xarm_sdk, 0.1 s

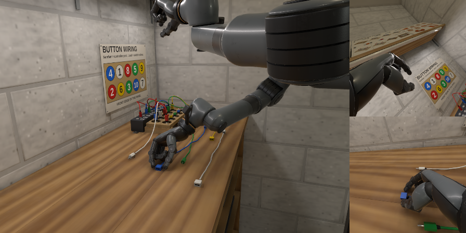R 512 219 873, -9 66 -75, 99 -3 -15, 12, tips 17 26 123, 25 66 125, 6 44 75, -13 40 67. L 542 120 1290, 70 -42 -57, -49 30 -82, 12, tips 16 -27 124, 25 -66 125, 6 -44 75, -13 -40 67. Base. Camera 152 840 1226, 42 -87 -27, -90 -43 -2
right.set_servo_cartesian([511.8, 218.5, 872.8, -168.5, -40.3, 80.7])
right.set_gripper_position(106)
right.move_thumb(17.1, 26.4, 123.3)
right.move_index(25.2, 65.9, 125.0)
right.move_middle(5.6, 44.0, 74.9)
right.move_ring(-13.1, 40.3, 67.0)
left.set_servo_cartesian([542.2, 120.4, 1289.5, -125.1, 0.3, -120.7])
left.set_gripper_position(106)
left.move_thumb(16.4, -26.6, 123.8)
left.move_index(25.3, -66.3, 124.7)
left.move_middle(5.6, -43.8, 74.9)
left.move_ring(-13.1, -40.4, 66.8)
base.move(0.0, 0.0, 0.0)

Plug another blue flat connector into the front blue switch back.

right.set_servo_cartesian([512.0, 218.6, 871.7, -168.4, -40.3, 80.7])
right.set_gripper_position(42)
right.move_thumb(17.1, 31.4, 123.3)
right.move_index(25.2, 60.9, 125.0)
right.move_middle(5.6, 43.9, 75.6)
right.move_ring(-13.1, 40.3, 67.6)
left.set_servo_cartesian([542.6, 120.6, 1289.3, -125.1, 0.2, -120.7])
left.set_gripper_position(108)
left.move_index(25.5, -66.3, 124.7)
left.move_middle(5.6, -43.7, 75.5)
left.move_ring(-13.2, -40.6, 66.9)
